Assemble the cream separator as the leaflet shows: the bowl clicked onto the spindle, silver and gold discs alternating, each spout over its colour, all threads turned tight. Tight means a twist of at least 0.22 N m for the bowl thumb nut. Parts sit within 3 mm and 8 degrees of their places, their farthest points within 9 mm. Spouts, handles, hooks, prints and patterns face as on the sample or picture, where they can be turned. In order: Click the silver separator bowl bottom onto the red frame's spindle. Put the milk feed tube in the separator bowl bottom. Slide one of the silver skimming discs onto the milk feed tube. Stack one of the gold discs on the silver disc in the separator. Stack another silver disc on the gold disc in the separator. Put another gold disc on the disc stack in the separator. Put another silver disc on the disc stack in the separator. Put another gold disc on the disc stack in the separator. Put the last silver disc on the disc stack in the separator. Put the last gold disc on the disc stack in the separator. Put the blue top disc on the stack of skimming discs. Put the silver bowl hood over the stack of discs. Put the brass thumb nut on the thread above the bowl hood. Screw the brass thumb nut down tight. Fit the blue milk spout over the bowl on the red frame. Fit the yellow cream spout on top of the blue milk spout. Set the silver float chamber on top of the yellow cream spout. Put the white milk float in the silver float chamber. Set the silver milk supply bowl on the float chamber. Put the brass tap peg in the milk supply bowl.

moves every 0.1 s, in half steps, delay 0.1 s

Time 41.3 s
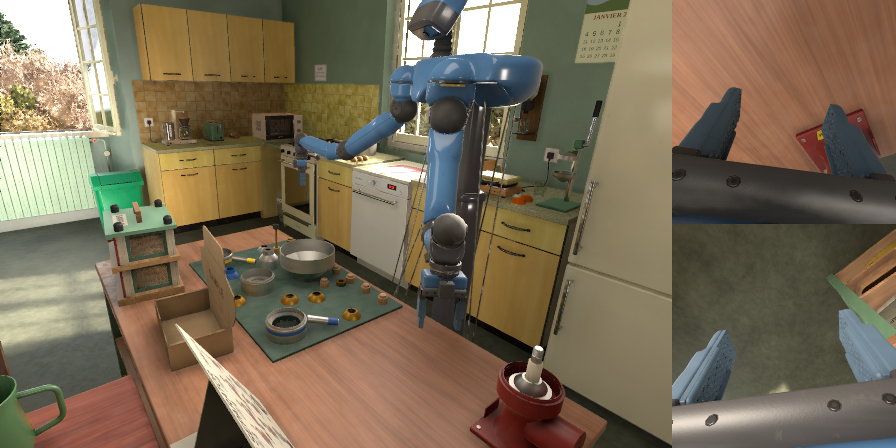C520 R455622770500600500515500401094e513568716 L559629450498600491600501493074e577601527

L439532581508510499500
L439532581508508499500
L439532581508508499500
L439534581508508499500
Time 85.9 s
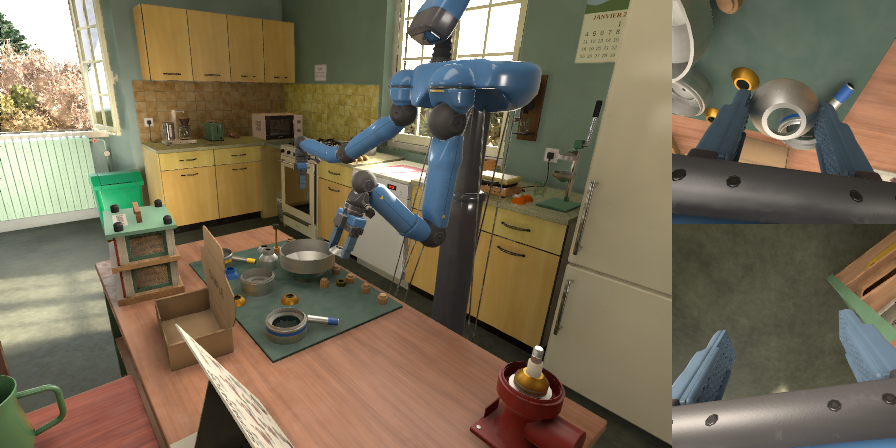C520 R455626770500600500515500401094e513572716 L505618525469594488560509420059e582611558

L553490400494472501500
L555490400492472499500
L555490400492472499500
L555490400494472499500
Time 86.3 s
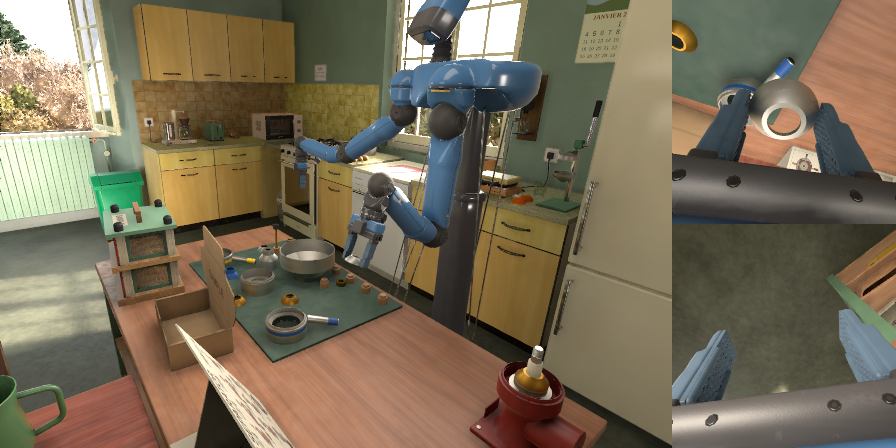C520 R455626770500600500515500401094e513572716 L516616506471593479573507432059e582611557

L559488401494474499500
L561488401494474499500
L561490403496472498500
L562490405496474498500
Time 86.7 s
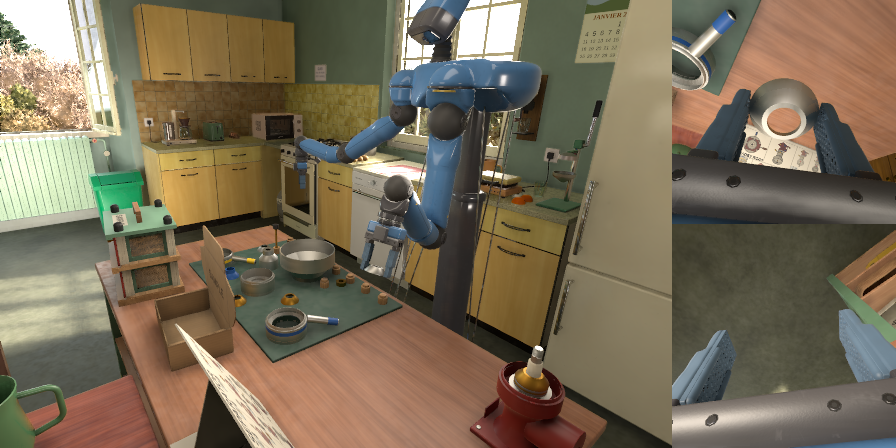C520 R455626770500600500515500401094e513572716 L530613482477592469587505450059e578610549

L564490405496476498500
L564490405498476498500
L566488408498476498500
L568488410501478496500
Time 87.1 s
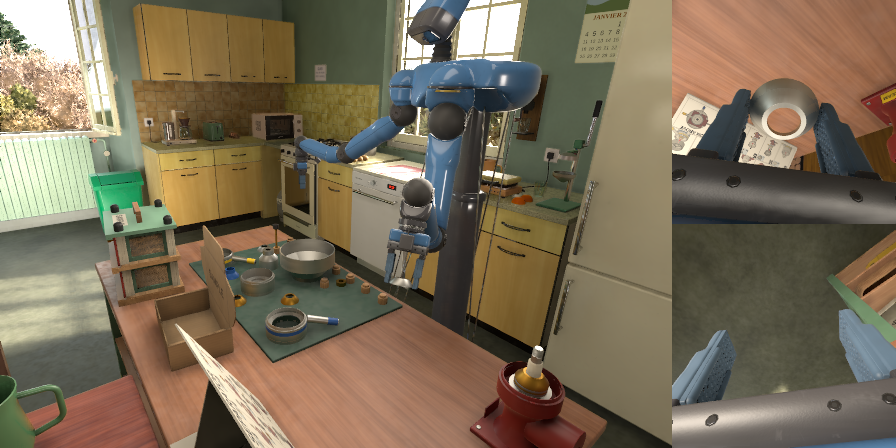C520 R455626770500600500515500401094e513572716 L545611461484592464594503467059e576608537

L568490410502480496500
L568490412502480496500
L569490414504480497500
L571488414506482497500
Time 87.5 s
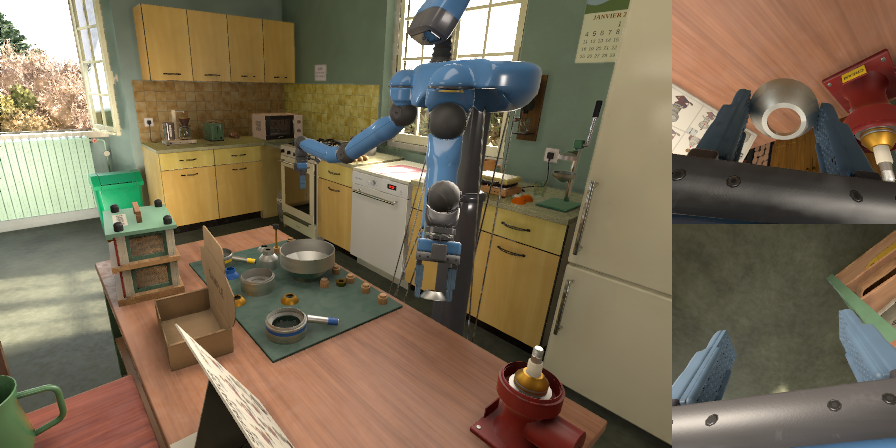C520 R455626770500600500515500401094e513572716 L560609442492593465598501482059e577603522

L571488416508484497500
L571490418510484497500
L573490419512484498500
L575492421518486498500
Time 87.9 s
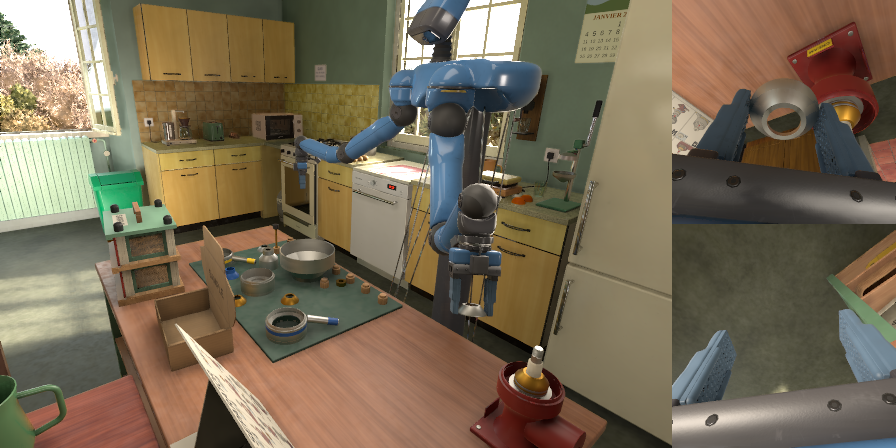C520 R455626770500600500515500401094e513571716 L573607426497595470600501493059e580596509

L572494426524488499500
L562500439528490500500
L550508454530490500500
L539510463522492501500
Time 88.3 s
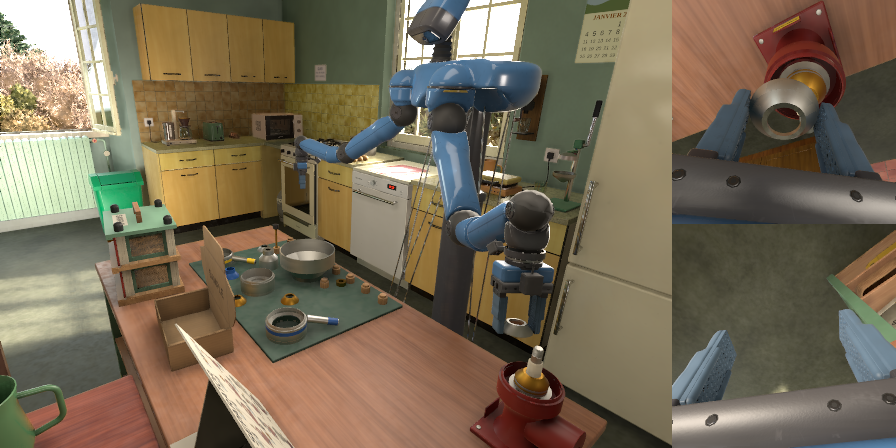C520 R455626770500600500515500401094e513571716 L589606410500599488600500503059e586580490

L530508470512494500500
L516506484
L507502495
L502500500500500500500
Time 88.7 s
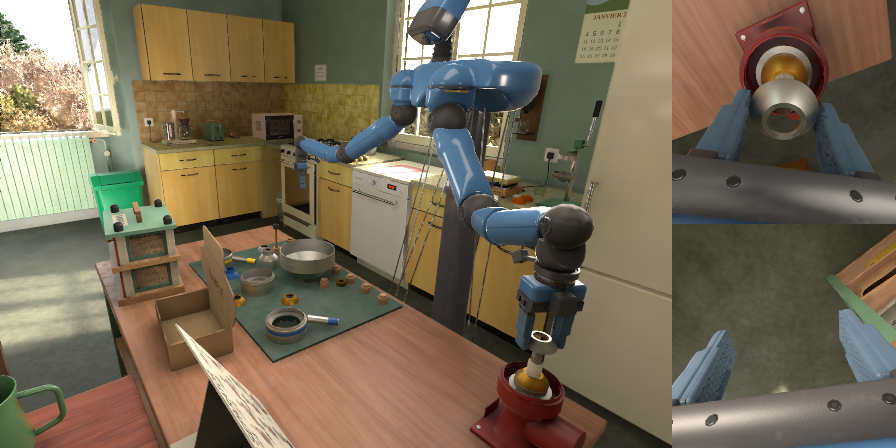C520 R455626770500600500515500401094e513572716 L596608404500600500600500507059e590569482

hold
L500500500
L498510500
L498524500
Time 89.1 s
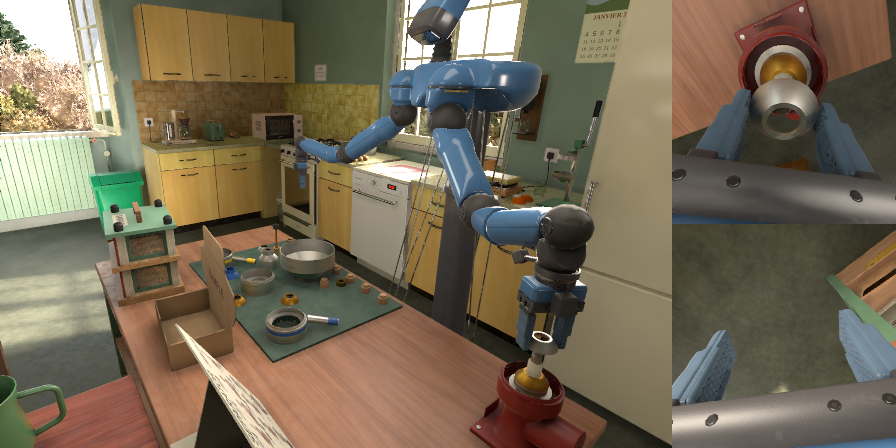C520 R455626770500600500515500401094e513572716 L596609404500600500600500507059e590569482

L500540498
L500550500
L500556500
L500556500
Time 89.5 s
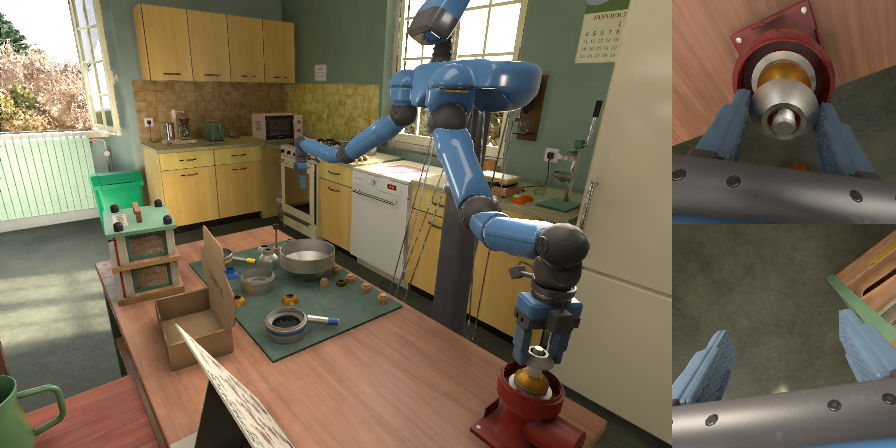C520 R455626770500600500515500401094e513572716 L595618404500600500600500507059e590570483

L500544500
L500532500500500500510
L500516500500500500509
hold
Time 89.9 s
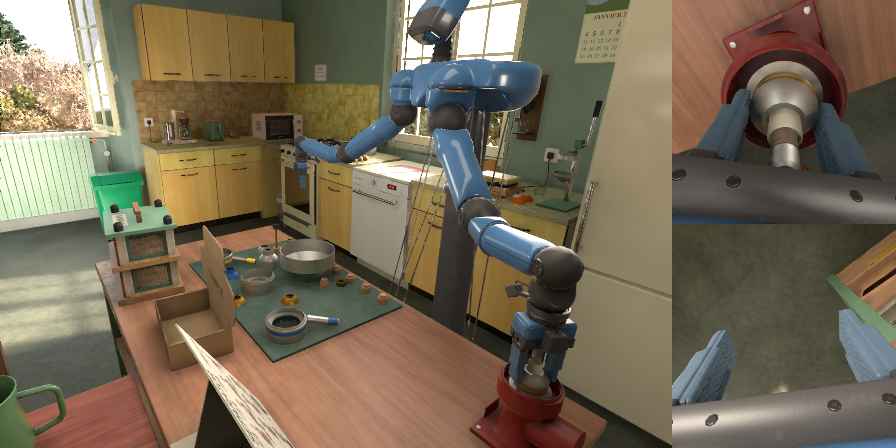C520 R455626770500600500515500401094e513572716 L595627404500600500600500507061e590571484

hold
hold
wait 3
L498474504
L491446509500502500506
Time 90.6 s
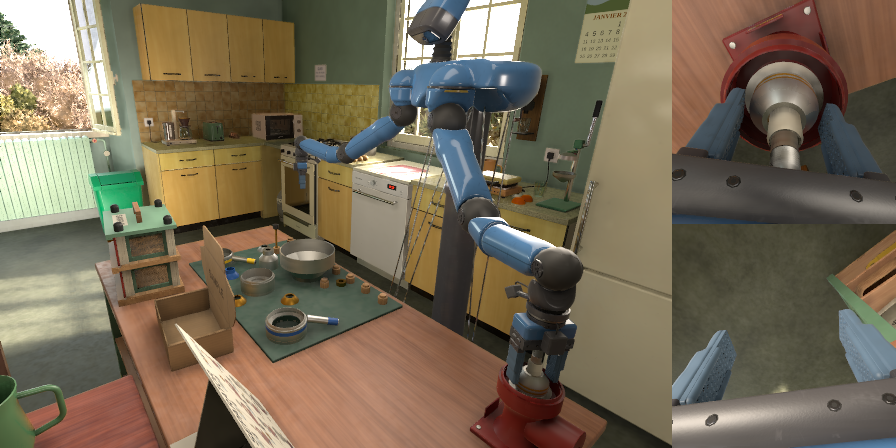C520 R455626770500600500515500401094e513572716 L595626404500600500600500507068e589572484

L482424516
L475416525498502500500
L466438530486504500500
L455472537476506501500
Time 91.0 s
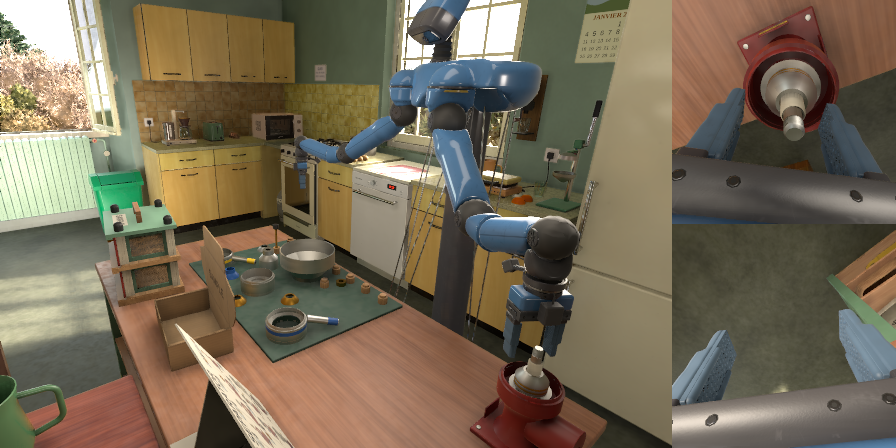C520 R455626770500600500515500401094e513572716 L591610408500600497600500506074e587577487

L441500551476506501500
L429520564482508502500
L425528569488510502500
L422530571492510503500
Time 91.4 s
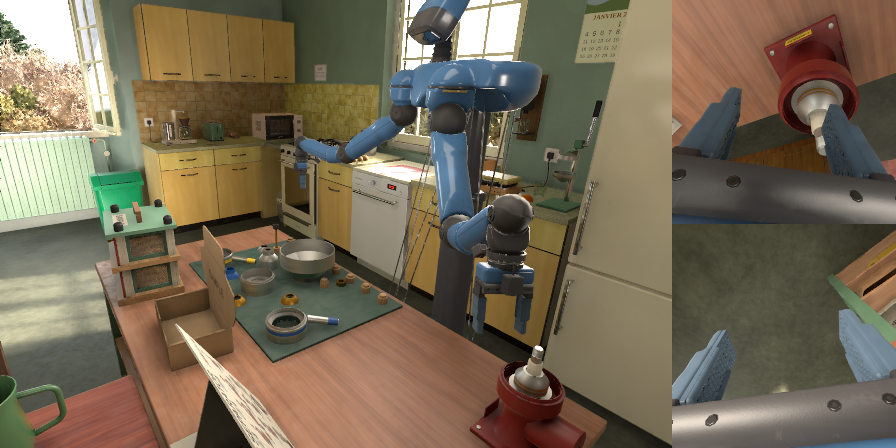C520 R455626770500600500515500401094e513572716 L577611420499598480600501500074e581593504

L422530573496510501500
L424528571498512502500
L424528571500512502500
L424530573502514502500
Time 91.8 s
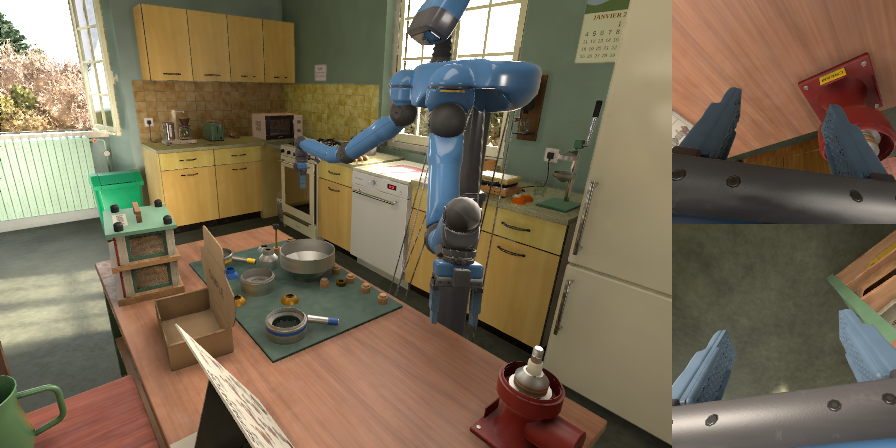C520 R455626770500600500515500401094e513572716 L560617436496597477600502491074e575601519

L424530573504514502500
L424528573506514503500
L424528573506516501500
L426528573508516499500
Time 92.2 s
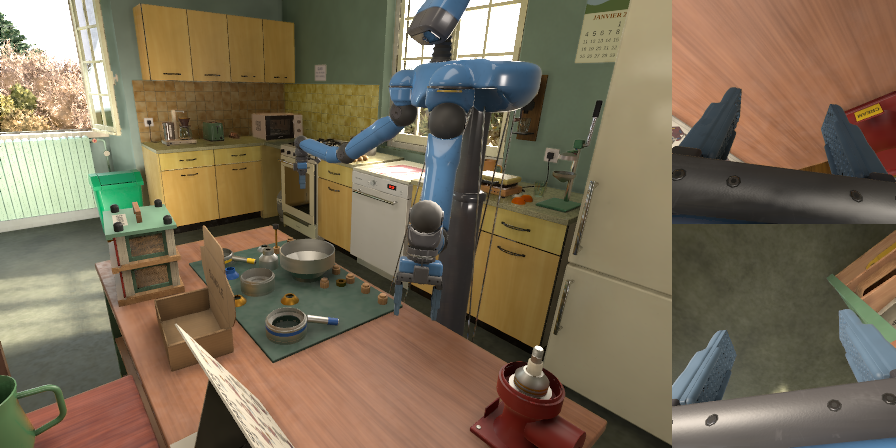C520 R455626770500600500515500401094e513572716 L545623451493598479598504482074e573605528

L426528575508516499500
L426530575508516499500
L426528573508516499500
L426528575510516497500
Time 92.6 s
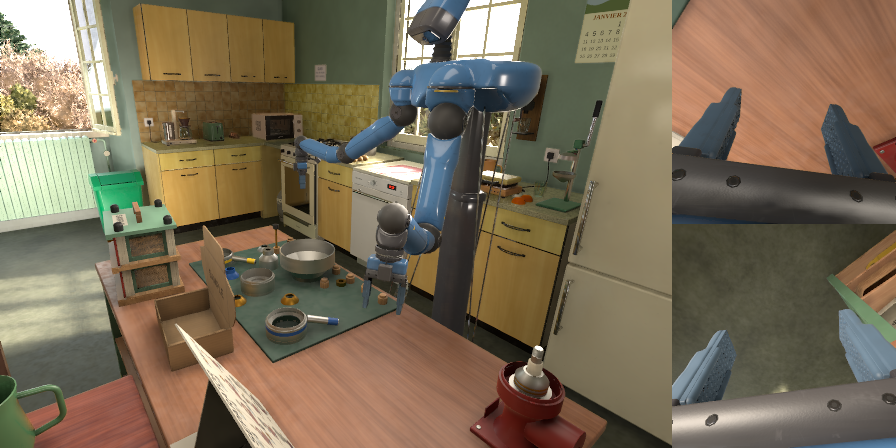C520 R455626770500600500515500401094e513572716 L526630469492599486595504469074e570608538

L426528575511516495500
L426528573509516495500
L426528573509514495500
L428528574509514493500
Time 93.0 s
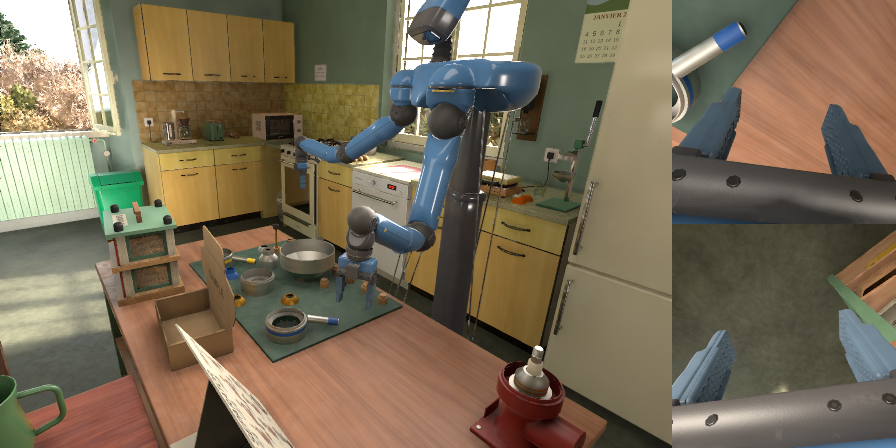C520 R455626770500600500515500401094e513572716 L511636484494600493591502459074e567608541

L428526574509514493500
L426528573507512493500
L426528573504512497500
L426526573502510500500
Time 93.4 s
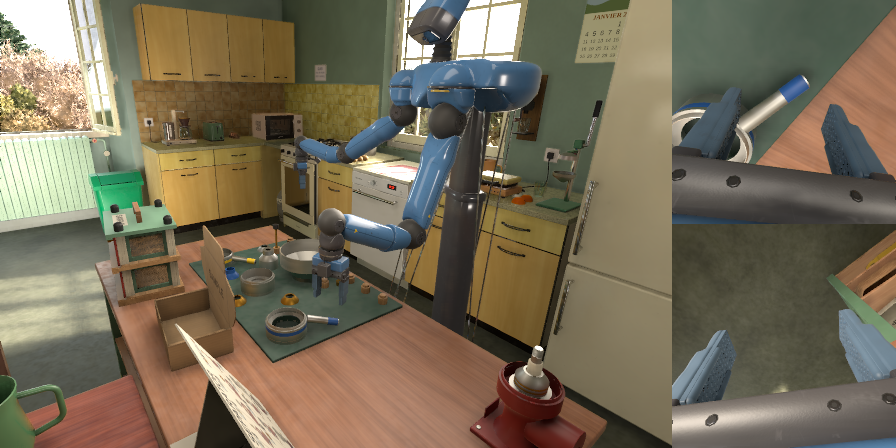C520 R455626770500600500515500401094e513572716 L493643503500600499586499449074e557606543

L424526571500510502500
L426528571502510502500
L427526569502508500500
L429524568500506500500
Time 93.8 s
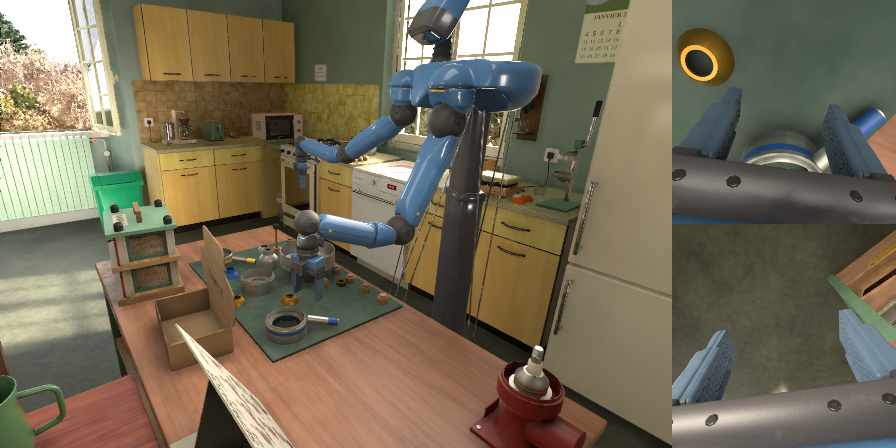C520 R455626770500600500515500401094e513572716 L478648517500600500582500443074e551604546

L443520555500506502500
L459514539
L479506520502502502500
L495502505
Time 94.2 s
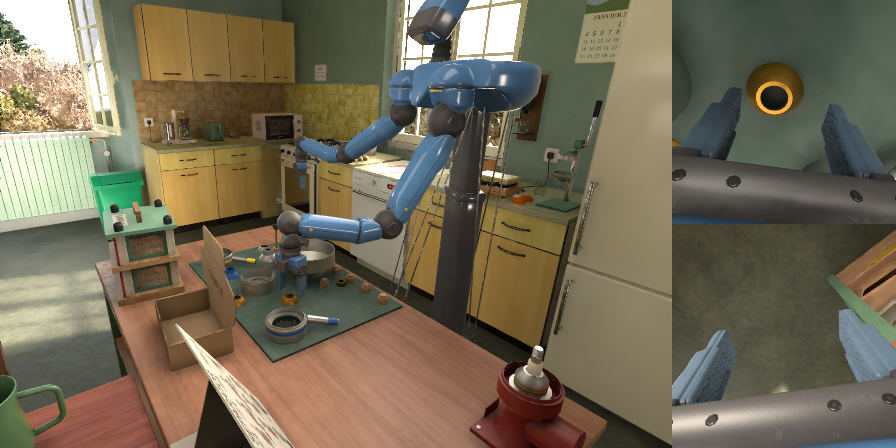C520 R455626770500600500515500401094e513572716 L464653530500600500580499440074e542600549

hold
hold
hold
hold
